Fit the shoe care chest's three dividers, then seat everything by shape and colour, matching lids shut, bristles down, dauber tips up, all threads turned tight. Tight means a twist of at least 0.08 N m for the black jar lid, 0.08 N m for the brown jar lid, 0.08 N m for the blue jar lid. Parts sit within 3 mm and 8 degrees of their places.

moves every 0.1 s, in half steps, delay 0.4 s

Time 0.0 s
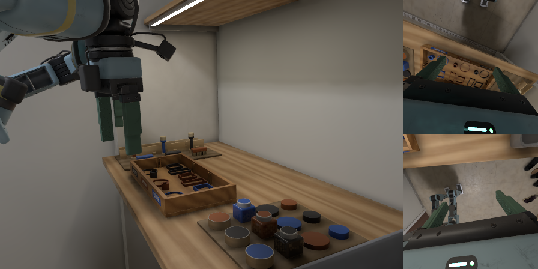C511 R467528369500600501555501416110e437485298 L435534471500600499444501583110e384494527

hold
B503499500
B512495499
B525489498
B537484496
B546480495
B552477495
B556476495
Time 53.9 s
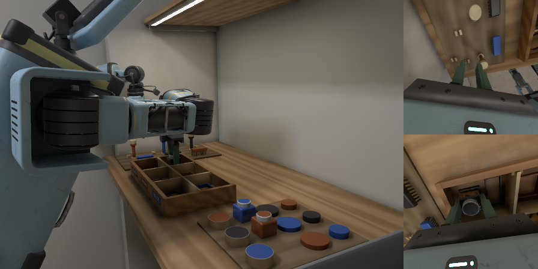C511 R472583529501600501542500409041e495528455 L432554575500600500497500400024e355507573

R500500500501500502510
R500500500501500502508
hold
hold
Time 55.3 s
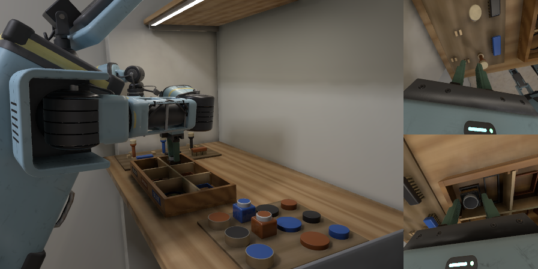C511 R472577529500600501542501409049e496525454 L432554575500600500497500400024e355507573

R547500406e562504418
R548504404e559504410
R546508403e550508409
R546508403e545512405
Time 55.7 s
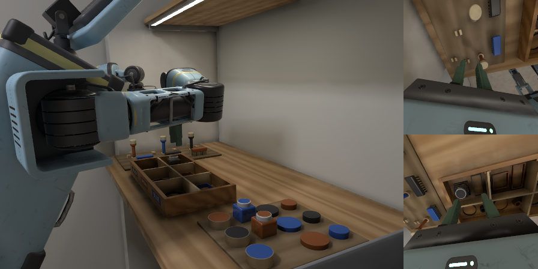C511 R475563522500600501542501409049e503518447 L432554575500600500497500400024e355507573

R546506403e538508399
R548510402
R548506404
R546506403
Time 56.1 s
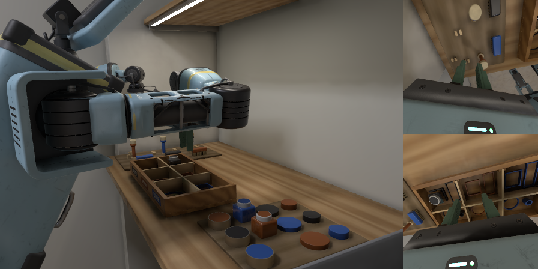C511 R487563498500600501542501409049e516520427 L432554575500600500497500400024e355507573

R546506403
R546506405
R546506405e493496395
R546506405e486492392
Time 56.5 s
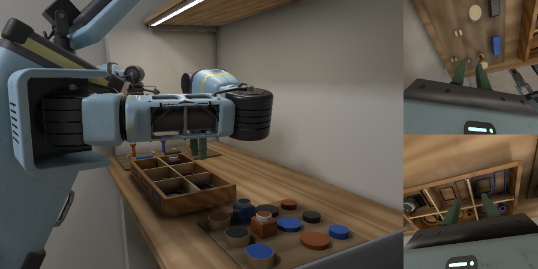C511 R497565477499600501542502409049e523522405 L432554575500600500497500400024e355507573

R546506403
R548506402
R546506405
R546504405498500501500
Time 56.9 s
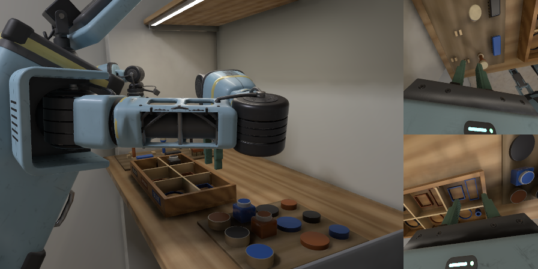C511 R506566459499600501542502409049e524523381 L432554575500600500497500400024e355507573

R545506405
R545508405
R543516412
R537526425
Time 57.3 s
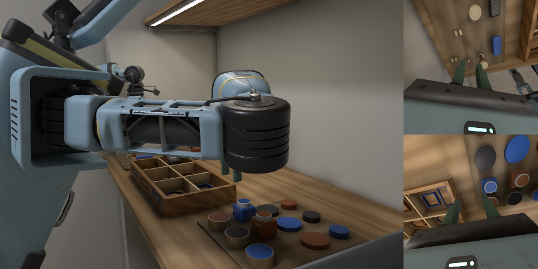C511 R518567435499600502542502409049e517523357 L432554575500600500497500400024e355507573

R524526452
R511522474
R506514489
R504508494
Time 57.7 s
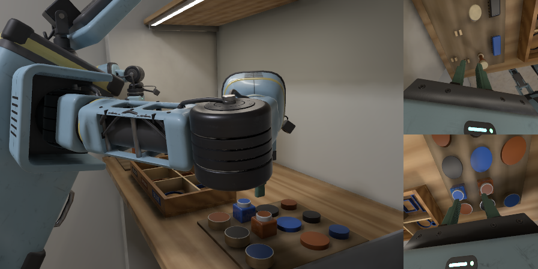C511 R527569414499600501542501409049e507521340 L432554575500600500497500400024e355507573

hold
hold
hold
hold
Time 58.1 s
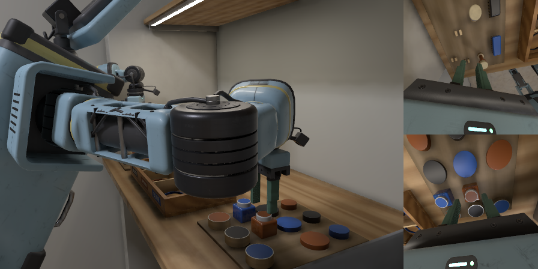C511 R531574407499600501542501409049e503521335 L432554575500600500497500400024e355507573

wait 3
R500516500500500500507
R500534500
R500546500
R499548503500502500500
R499536503
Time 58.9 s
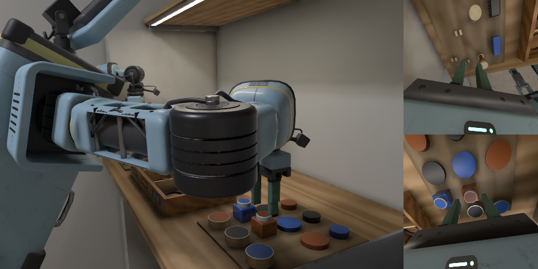C511 R531574407499600501542501409049e503521335 L432554575500600500497500400024e355507573

R500518500
hold
hold
R500500500
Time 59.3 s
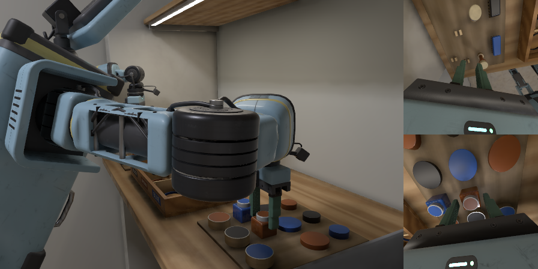C511 R531582407499600501542501409056e503523335 L432554575500600500497500400024e355507573

hold
R500500500500500500474
hold
hold
hold
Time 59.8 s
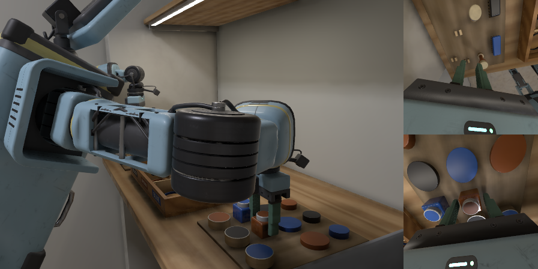C511 R531586407499600501541501409056e503523335 L432554575500600500497500400024e355507573

hold
hold
R497486503
R495468509
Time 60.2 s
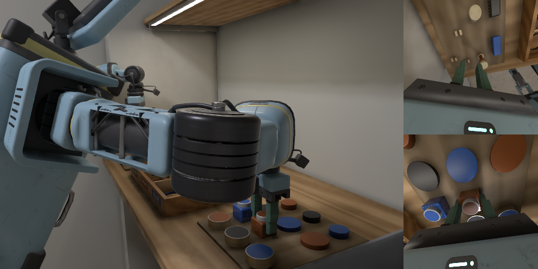C511 R531586407499600501541501409041e503523335 L432554575500600500497500400024e355507573

R490444519
R483428534
R475434551e532492537
R466452567
R461470582
